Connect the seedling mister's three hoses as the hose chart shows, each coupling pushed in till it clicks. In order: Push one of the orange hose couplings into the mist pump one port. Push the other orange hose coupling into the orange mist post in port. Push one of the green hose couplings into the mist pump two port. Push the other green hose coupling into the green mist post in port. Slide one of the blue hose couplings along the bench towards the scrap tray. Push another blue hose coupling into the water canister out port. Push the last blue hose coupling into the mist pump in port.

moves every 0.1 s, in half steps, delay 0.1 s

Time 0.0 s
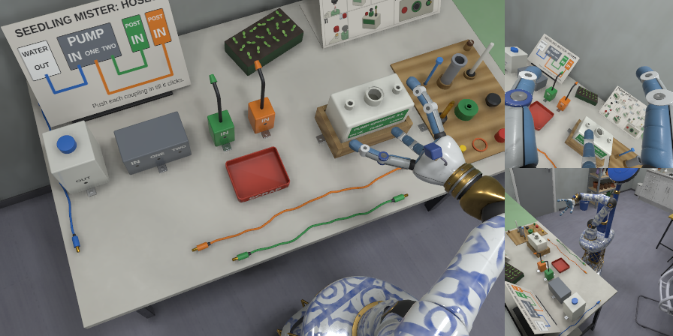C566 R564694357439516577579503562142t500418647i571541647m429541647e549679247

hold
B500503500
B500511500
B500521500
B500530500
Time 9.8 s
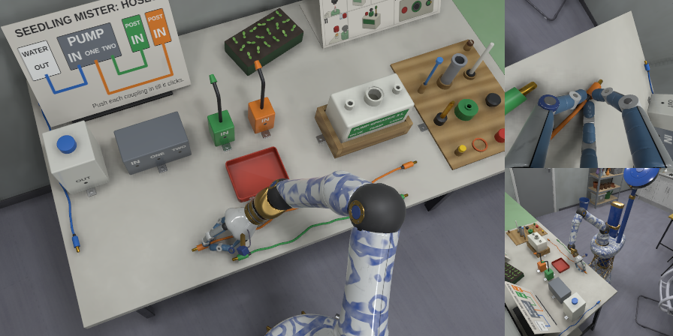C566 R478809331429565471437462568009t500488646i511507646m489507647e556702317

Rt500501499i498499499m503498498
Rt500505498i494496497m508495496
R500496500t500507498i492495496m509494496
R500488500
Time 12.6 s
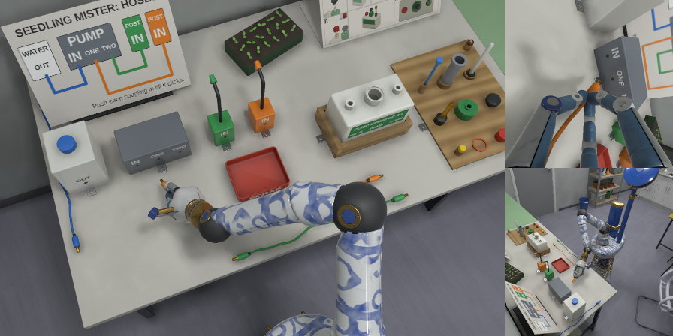C566 R452793360451566557545463581001t500490647i504502644m491506647e548703318

R488518514518532510500
R488518514520530509500
R490518515516526507500
R490518515512520504500
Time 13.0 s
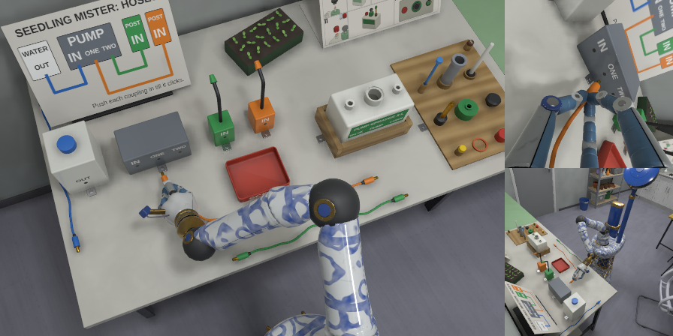C566 R450796364462554575565458563001t500490647i504502644m491506647e538713324

R493516516508512502500
R494512513
R497506507
Rt500505498i500499500m507495496
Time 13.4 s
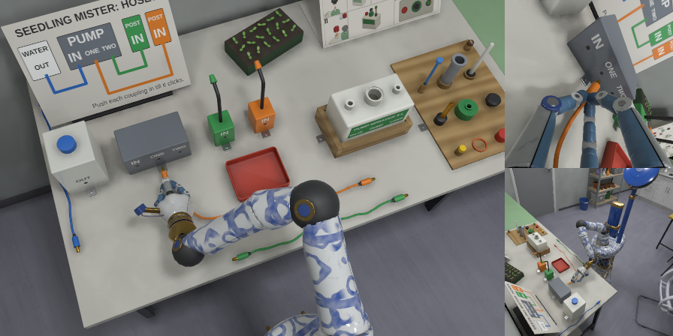C566 R448799367468549581572457554001t500490647i503502644m491506647e532718325

Rt500504498i501500501m506495497
Rm505496497
hold
R499500505
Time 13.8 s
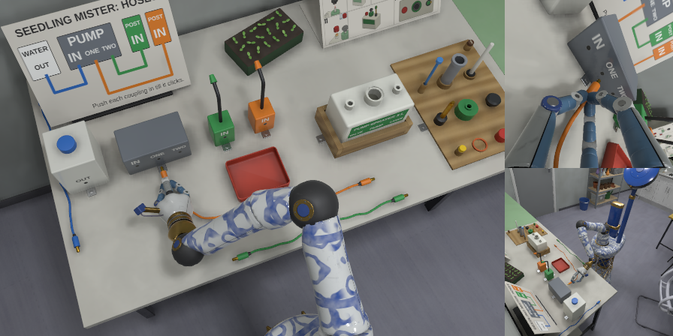C566 R448800368468549581572456554002t500490647i504502644m491507647e531719325

R497500511497500499500
R494500518495498499500
R494498520495498499500e509504504
R494498518497498499500
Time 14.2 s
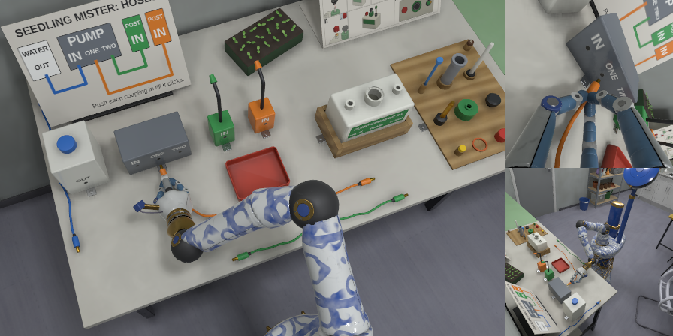C566 R448800370468551580571457555002t500490647i505502645m491507647e532719325

R496500512497498499500
R498500508
hold
hold
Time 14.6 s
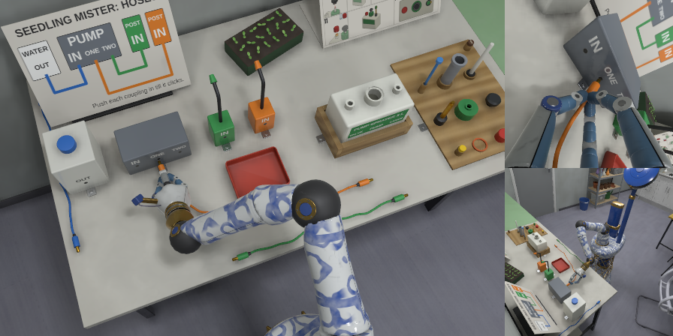C566 R446800373468552579571458557002t500490647i505502645m491507647e532719326

hold
R500498500
R499498503
R500498507
R498500508
R496500509
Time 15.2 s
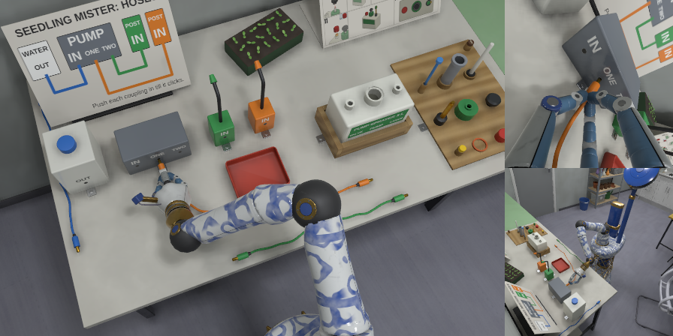C566 R446800373468552579570458557002t500490647i505502645m491507647e533719326

R495500510
R497498511
R498500508511502503500
R498502508523502507500m506495497
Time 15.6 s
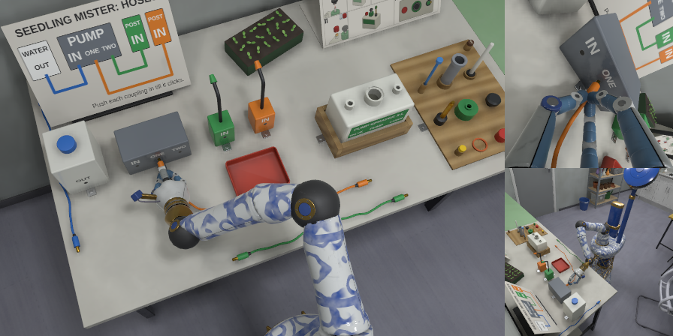C566 R446800375468553579570458557002t500490647i505502645m491507647e532720326

R497504507528502511500t500505498i499500499m507494496
R498502508531502512500t500506498i498499499m508494496
R497504507531502512500t500507497i497498498
R496504509531502512500i496498498m509493495e480546510
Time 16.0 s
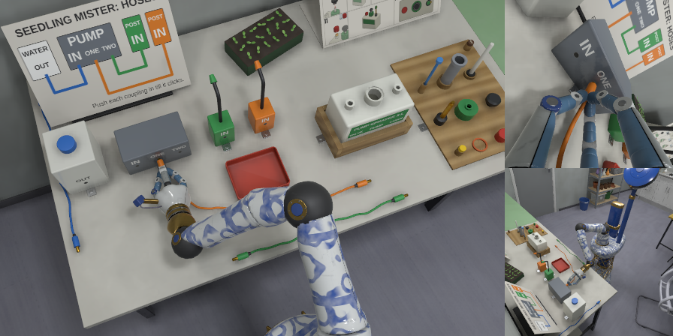C566 R446800376466536587574453548002t500490647i505503644m491507647e529725327

R498502513521500508500m509493495e491534508
R497500514t500507497
R494500518
R494500520
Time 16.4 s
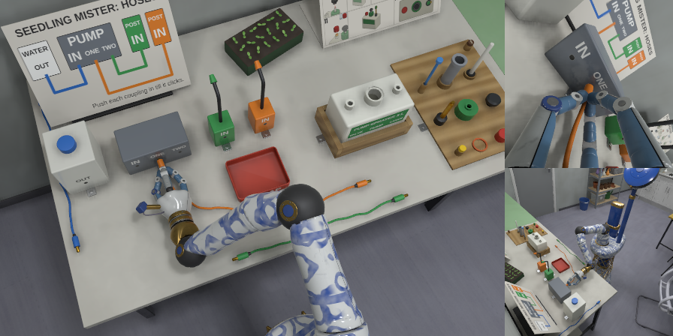C566 R445800377465522591577451541001t500490647i504503644m491507647e526731328

R494500520
R495498522
R493500523
R493500523
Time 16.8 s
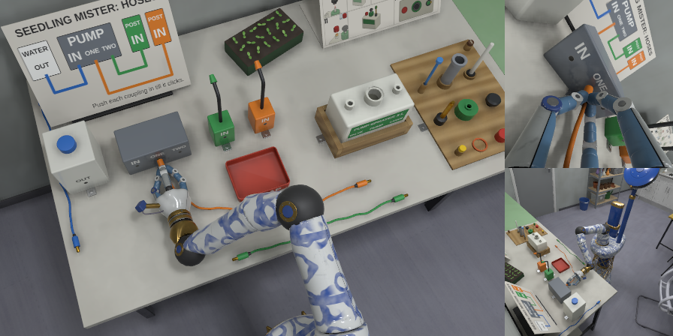C566 R445800378464521591577451541002t500491646i503503644m490508647e526732328

hold
hold
R497502518
R498502515
R498504515
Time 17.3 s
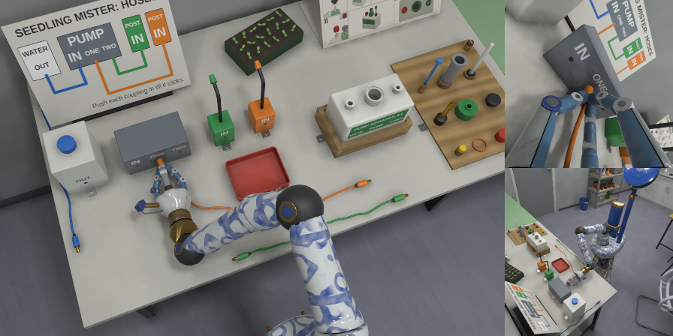C566 R445800378464521591577451541002t500491646i503503644m490508647e526732328

R498504515
R498506515
R499506517
R498506520
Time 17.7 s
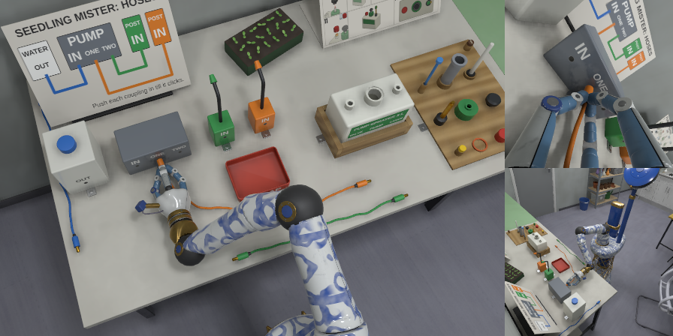C566 R445800378464521591577451541002t500491646i504504644m491509647e526732328

R497504523
R496504524
hold
hold
R497502518
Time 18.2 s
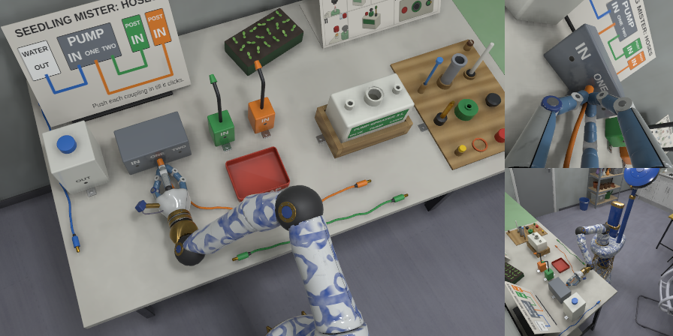C566 R445801378464521591577451541002t500492646i504504644m491509647e526732328

R499500514
hold
R500498516
R499496517
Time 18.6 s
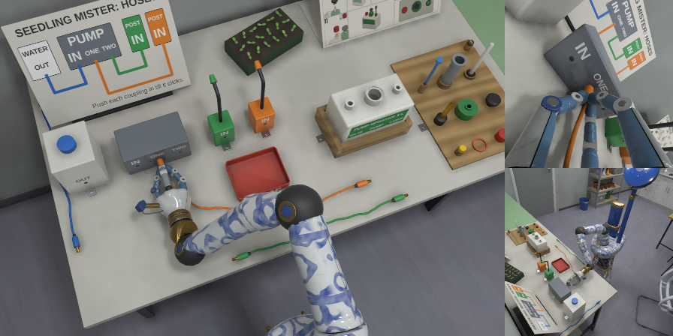C566 R445800378464521591577451541002t500491646i504503644m491509647e526732328

R498494515
R498494515
hold
R497496518
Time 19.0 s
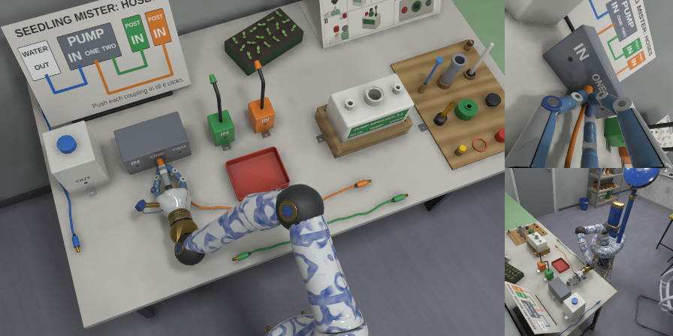C566 R445800378464522591577451542002t500491646i503503644m490508648e526731328

R496496521
R496496524
hold
hold
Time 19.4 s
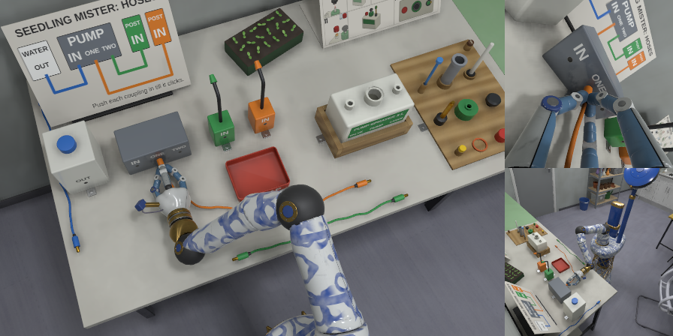C566 R445800378464522591576451542002t500491646i503503644m490508648e526731328

hold
R496500524
R494500525
R495502526
R497500523
R496502524
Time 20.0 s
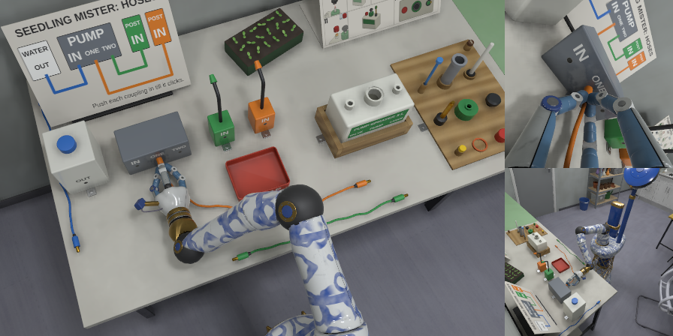C566 R444800379464522591577451542002t500491646i503503644m490508647e526731328

R495500526
hold
R496500528
hold
R499502503500500500500
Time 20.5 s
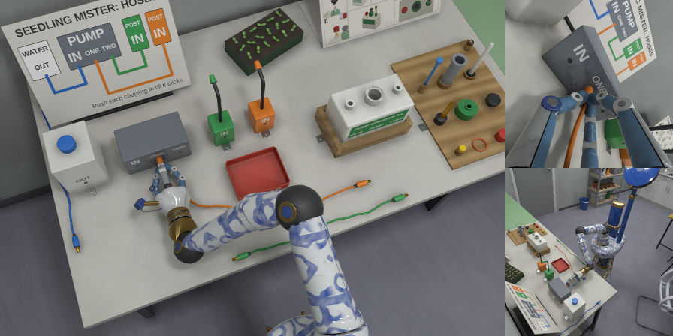C566 R444800379464522591577451542002t500491646i503503644m490508647e526731328

hold
hold
hold
hold
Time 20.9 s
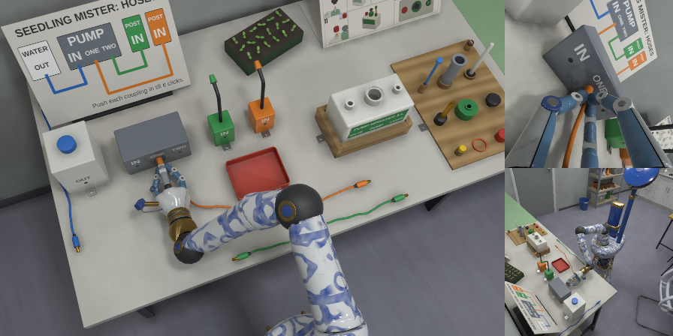C566 R444800378464522591577451542002t500491647i503503644m490508648e526731328

hold
R503502505
R505502501
R506502499
R507500496499500498500
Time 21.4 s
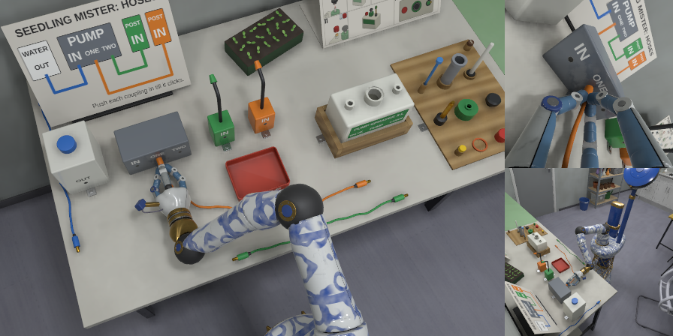C566 R445800378464522591577451542002t500490647i503503644m491508648e526731328

R506500494493500497500t500504497i501500499m506494495
R504498495485500495500t500497499i508504502m498499498
R503498498476500491500t500492499i512507502m493502499
R503496498472500489500t500492500m491503501
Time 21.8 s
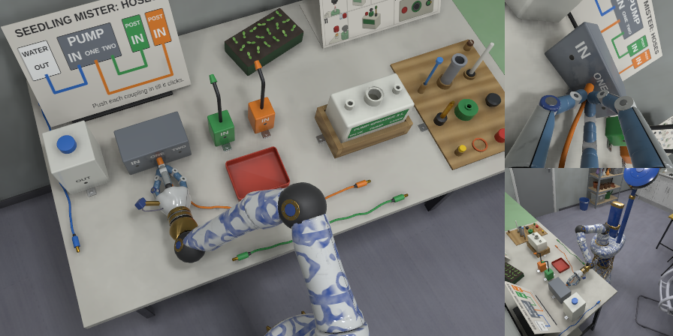C566 R445800378465529589575452545005t500488647i507504645m492507646e527729328

R501490497481500492500t500492500i507504501m492503501
R501486495t500497500m496502501
R507480491497502499500
R514470489497506499500t500501500
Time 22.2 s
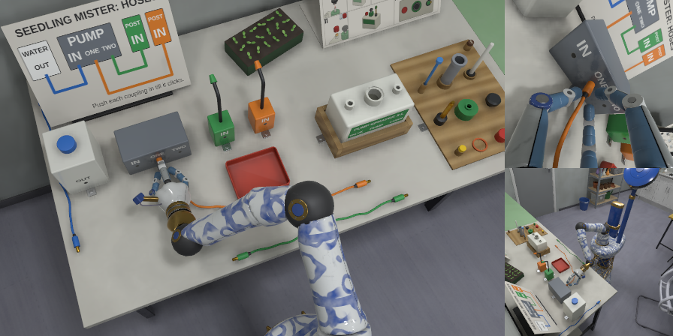C566 R446799377466540585573454550023t500480646i516509646m483510647e530723326

R529462487497512499500e515470491
R547460488497518499500
R564464490495526499500
R576468491495534499500
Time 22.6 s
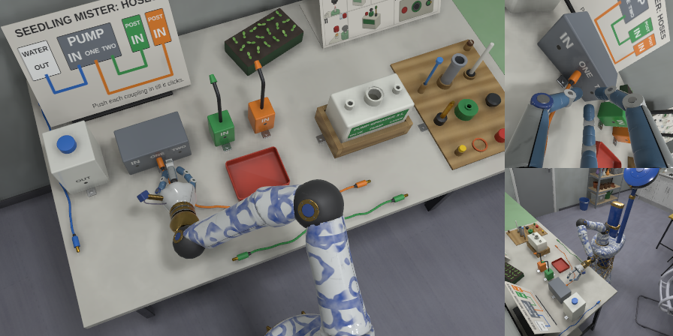C566 R454791374475542587578455544023t500481646i516509646m483510647e533716324

R586474495495538499500
R591480496495540499500e522478489
R593486495495540499500e524482493
R594490497493540500500e525484494
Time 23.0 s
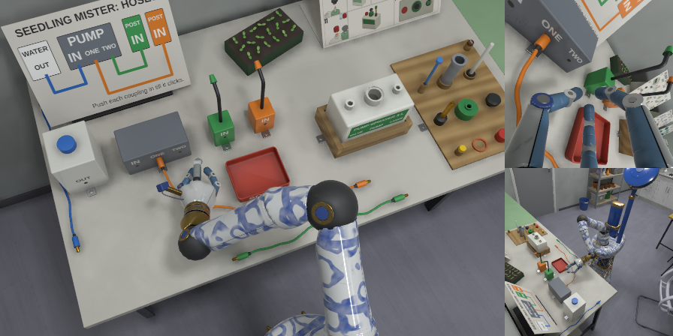C566 R473786373499546589587456524023t500481646i516509646m483510647e538709321

R594492497493540500500e524484493
R594494497493540500500e526488493
R594496497494540501500e529490494
R592498498494538501500e530492496
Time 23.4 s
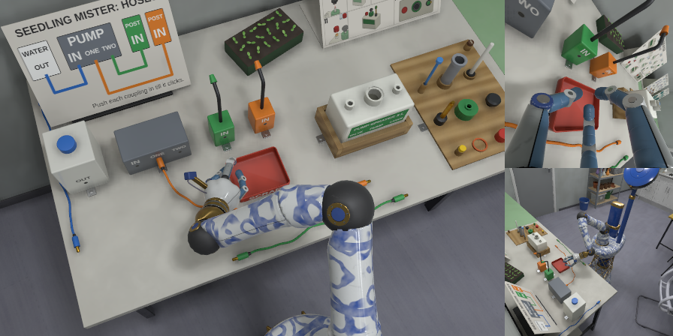C566 R493785372522551583590457502023t500481646i516509646m483510647e544705320

R594500497494538501500e530492496
R595500499494540501500e533494497
R595500499495540503500e535496495
R593502500495538503500e536496494
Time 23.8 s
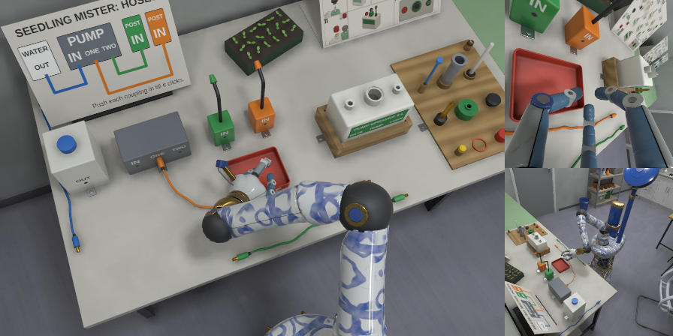C566 R514785371543555572588458479023t500481646i516509646m483510647e552703318

R595504499495538503500e538498493
R597504498495540503500e538498493
R594508497495538503500e539502495
R591510499496538505500e540504497
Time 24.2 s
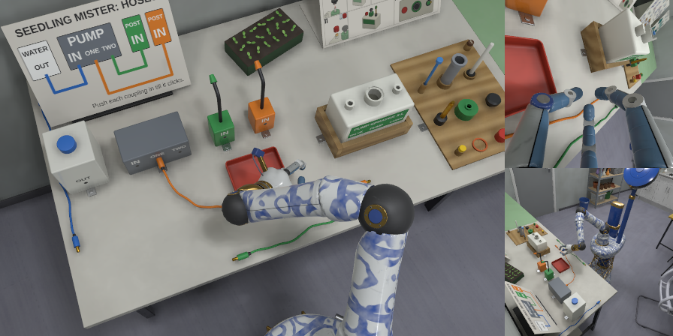C566 R535786370559558555580460456023t500481646i516509646m483510647e560702317

R591516499496538505500e538508498
R591522499496538505500e538514501
R584530503498536504500e535522504
R572538503498532504500e530528510
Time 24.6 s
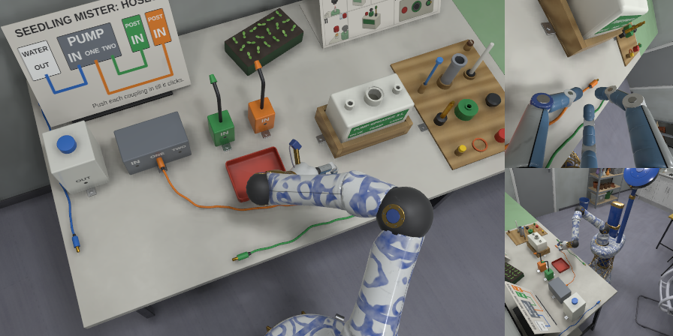C566 R554790370570562536567461437023t500481646i516509646m483510647e569704316

R559544504498526504500e524530513
R540542504499518503500e518530515
R525532503501510502500
R513520502
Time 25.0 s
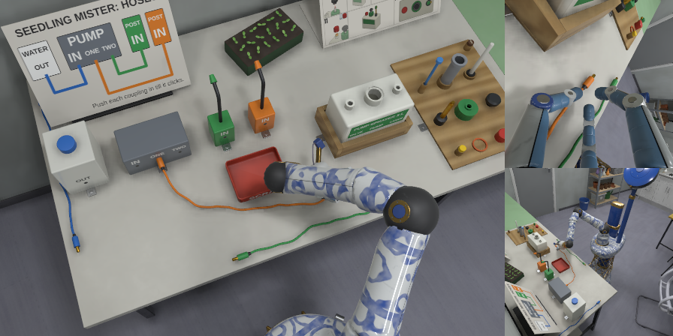C566 R566799370573564522556462427023t500481646i516509646m483510647e574710319

R504510500500502500500
hold
hold
hold
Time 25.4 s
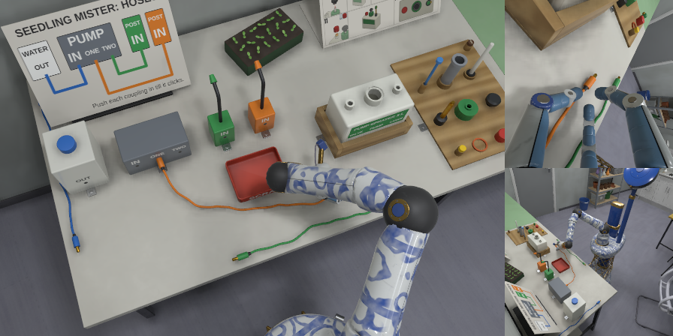C566 R567801370573564521555462426023t500481646i516509646m483510647e575712320

hold
R505504501500498500500
R514508503500496500500
R521514504500494500500
R521518504500494500500
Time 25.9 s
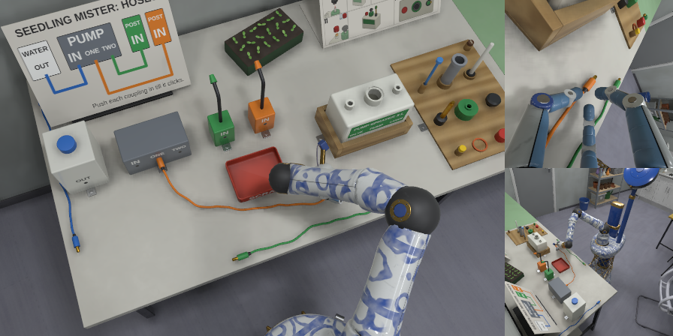C566 R569802371573564523556462427023t500481646i516509646m483510647e576712320

R520518502502494499500
R517518501502494499500
R513518502
R508516502500498500500
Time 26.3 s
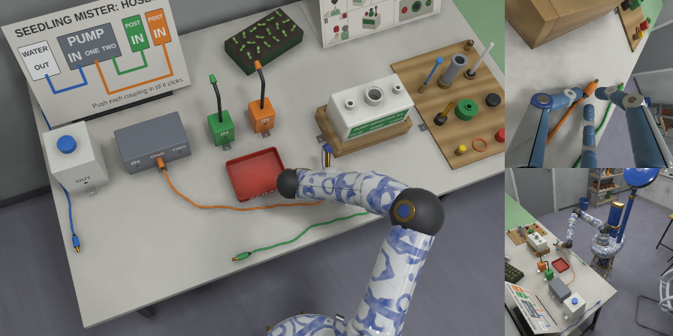C566 R573806371572564526559462429023t500481646i516509646m483510647e578713319

R503512501
R502510499
hold
R500502500
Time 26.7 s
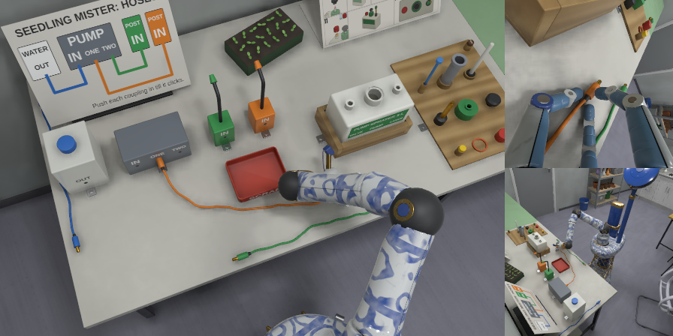C566 R573808372572564527560462429022t500482646i516509646m483510647e578715320

Rm500499500
hold
Rt500501501i498499501m503498500
Rt500504501i496498501m505497500
R502502499499500498500i496498500
R502502499t500505500i495497499m505497499
R500504500t500505500i495497500m505497500
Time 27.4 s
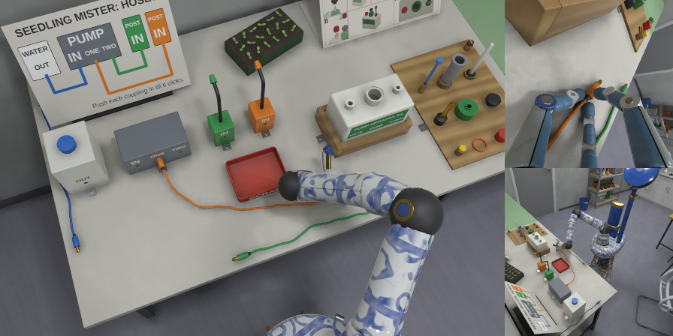C566 R574809372573563527560462429014t500485647i514508647m487508647e578715320

R500504500t500505500i495497500m504497500
R500504500t500501500i495497500m500499500
R502504499t500503499i496498498m504497498
R502504499498500501500t500507497i491495495m509494495
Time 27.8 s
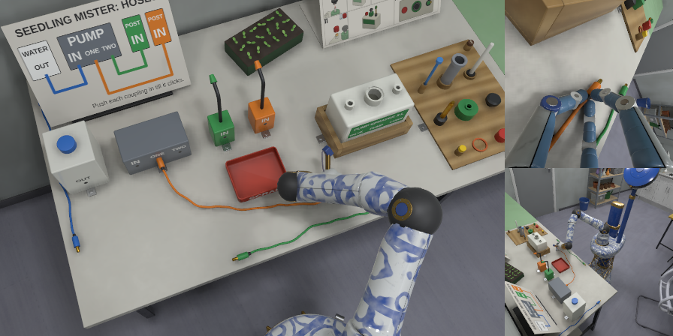C566 R573809372573563527559461429007t500489647i510506648m490507648e578715321

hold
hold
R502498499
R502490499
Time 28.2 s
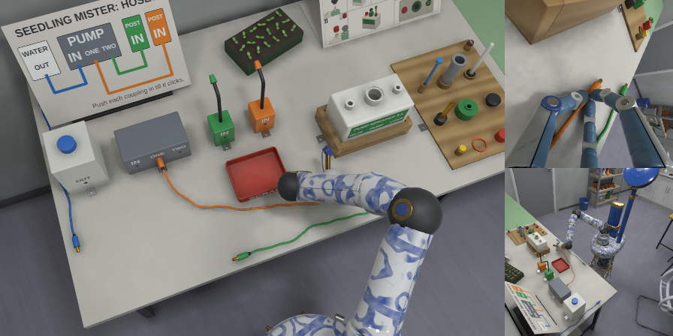C566 R573809372573563527559461430006t500490647i510506648m491507647e578715321

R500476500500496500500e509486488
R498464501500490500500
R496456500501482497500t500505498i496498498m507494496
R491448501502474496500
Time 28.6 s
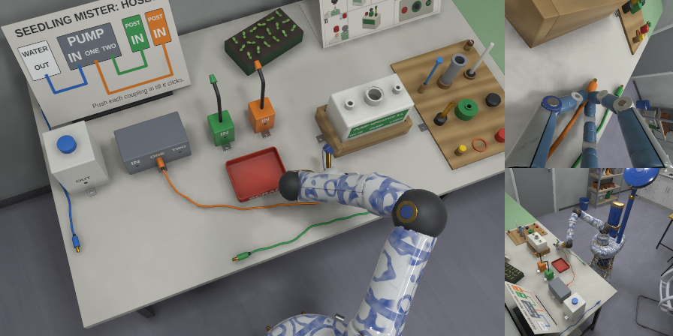C566 R573805372572563529562461432002t500490647i505503645m491507647e579712318

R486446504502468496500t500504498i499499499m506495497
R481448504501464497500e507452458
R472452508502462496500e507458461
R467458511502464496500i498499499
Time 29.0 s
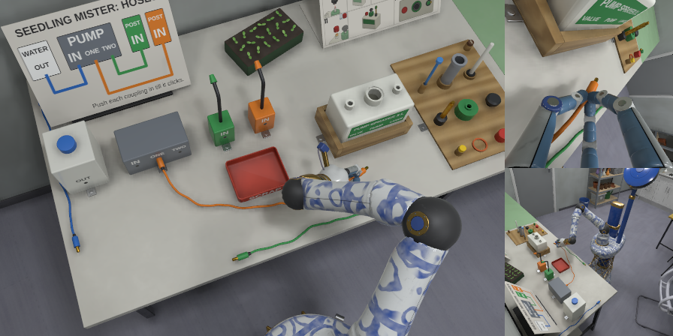C566 R570793373565561545575460447002t500490647i505503645m491507647e580701310

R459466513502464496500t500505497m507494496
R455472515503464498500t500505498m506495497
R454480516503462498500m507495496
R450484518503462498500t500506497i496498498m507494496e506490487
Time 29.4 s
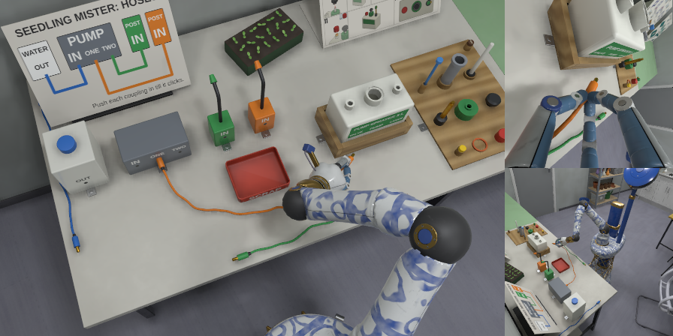C566 R561786376552558562585459467002t500490647i505503645m491506647e579695304

R448492518503462498500t500507497m508494495
R450498518504464500500
R450502518504462500500i496498498
R449506519504462500500
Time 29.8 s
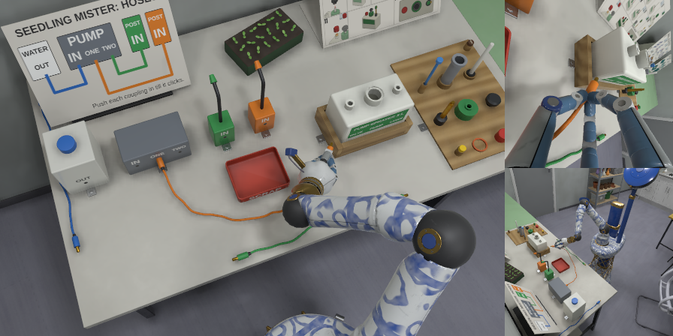C566 R550783380534556576590458491001t500490647i505503645m492507647e580693302

R448510518504462500500e519518508
R450514518504462500500
R453518519504462500500
R453522519504462500500
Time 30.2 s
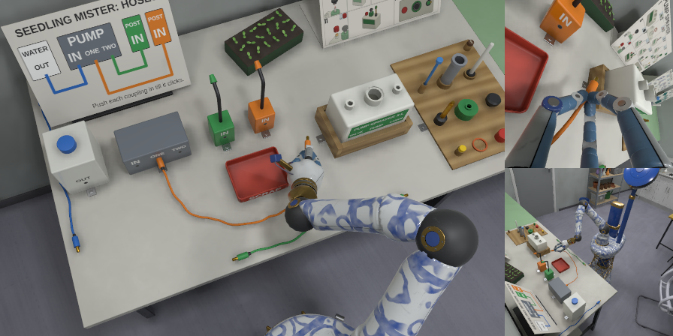C566 R538785384512553584589457514001t500490647i505503645m492507647e583696303

R454526521505462501500
R460528522504462502500
R463530527504462502500
R467532531504464502500e540558520
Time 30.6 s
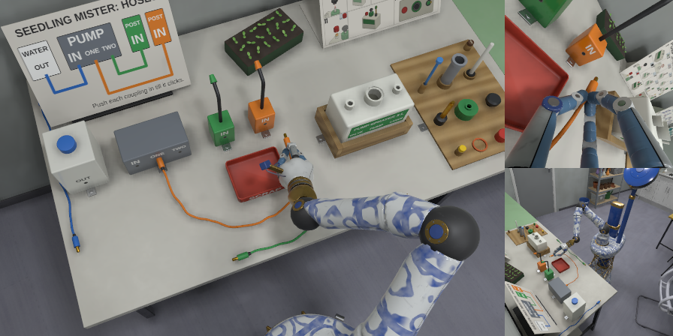C566 R528790389489550586582456537001t500490647i505503645m492507647e587703307

R475532532504472502500
R483528529504480502500
R488520523501488502500
R494514518500494500500
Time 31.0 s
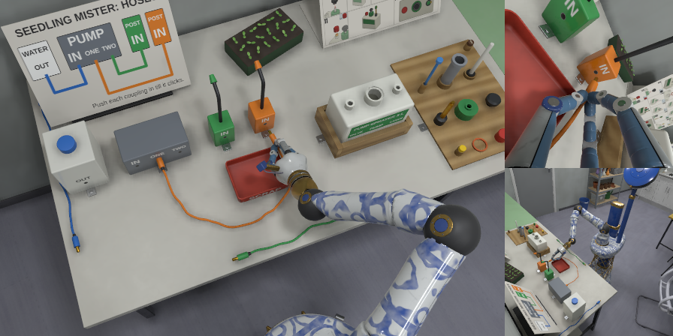C566 R521796395471548583573455552001t500490647i505503645m492507647e593714312

hold
Rt500505498i498499499m506495497
R500500500t500504498i499499499m505495497
hold
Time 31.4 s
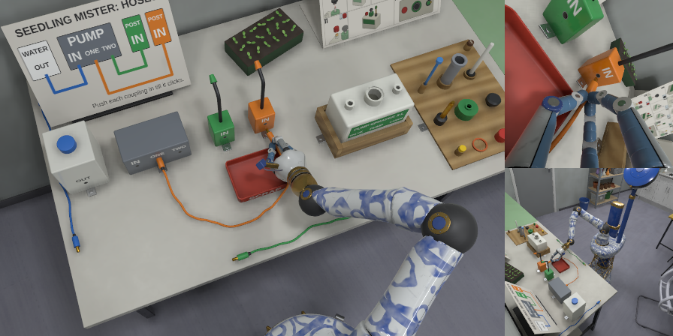C566 R520798397468548582572455553002t500490647i505503645m492507647e593716313

R498500501
R496502505498508501500
R492504510498514501500
R489504513499516498500
R493504511499514498500
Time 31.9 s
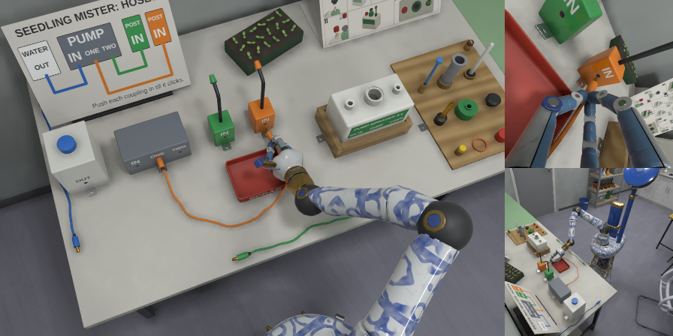C566 R519799398472548583575456550002t500490647i505503645m492507647e590716315

R494502506
hold
R500500500
hold
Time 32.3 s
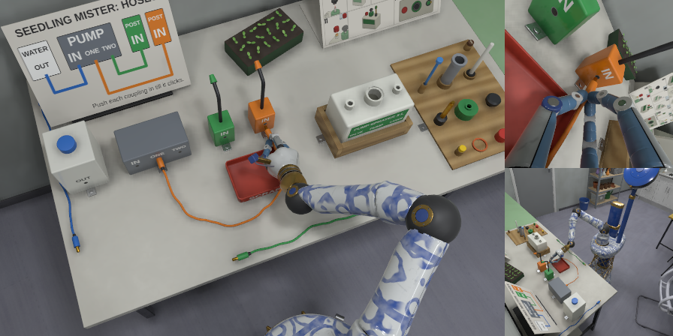C566 R518800400478549584577456546002t500490647i505503645m492507647e586716317

hold
R502498503
R504498507
R501500509
R499500510
R496498509
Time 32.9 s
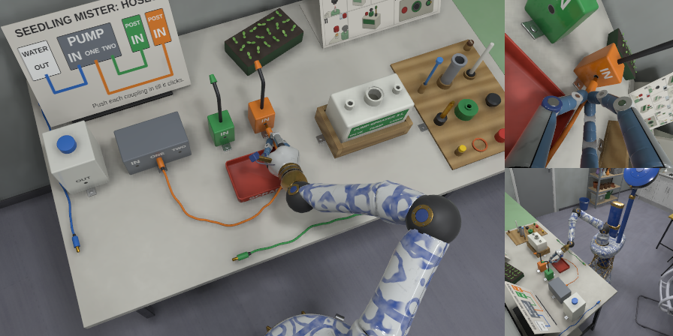C566 R519800401478549584577456546002t500490647i505503645m492507647e586716317

R497498507
R498498504
R498500504
R498500504
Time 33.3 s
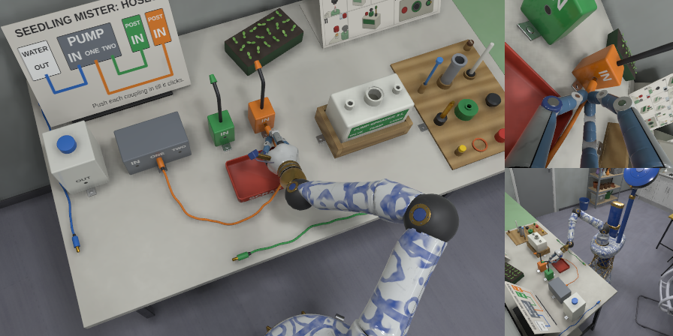C566 R518799403478549584577456546002t500490647i505503645m492507647e585716318

Rt500506498i497499499m506494497
Rt500506497i496498498m507494496
Rt500507497m508493496
Rt500507496i495497497m509493495
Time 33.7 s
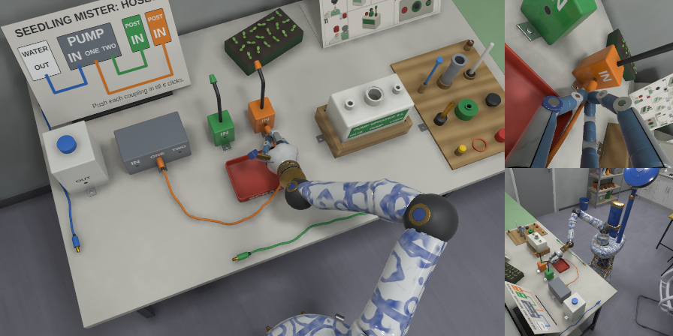C566 R518799403478549584577456546001t500490647i505503645m492507647e585716318

R496500505
R493500509503500501500
R495500510512494504500i496498498
R497502511524488509500
R499504510532486511500
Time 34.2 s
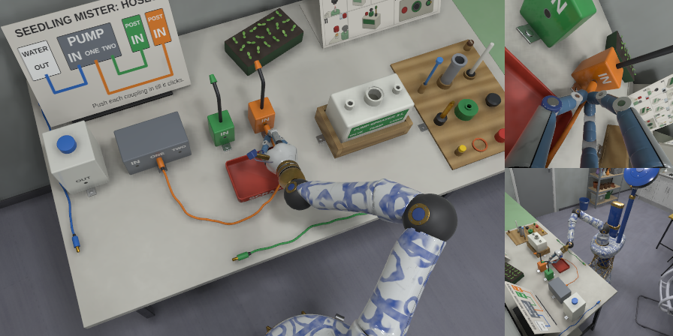C566 R517799404476546586577455545001t500490647i504502645m492506647e586718318

R497502511532486511500t500508496i495497497e556594499
R495502515521490508500m510493494e535568500
R493500516
R490500518
